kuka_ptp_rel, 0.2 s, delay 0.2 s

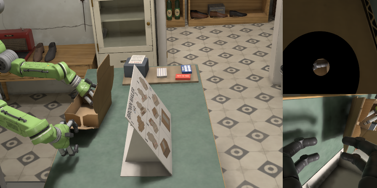R joints 33 1 55 35 94 -129 -69, 524 -275 65, 21 72 -66, -5 68 73, 46, tips 19 -31 131, 18 31 131, -18 31 131, -18 -30 130. L joints -15 -29 55 66 -2 -55 -55, 580 113 19, 73 2 -68, 0 100 3, 7, tips 19 13 131, 18 -11 130, -18 -11 129, -18 13 130. Torso joints 773. Base. Camera 928 -1497 949, -8 87 -49, 100 6 -6

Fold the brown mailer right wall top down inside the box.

R: PTP_REL {A1 -5.62, A2 -4.59, A3 3.39, A4 3.46, A5 -5.14, A6 2.10, A7 5.31}
R: GRIP(45.7)
L: GRIP(4.6)
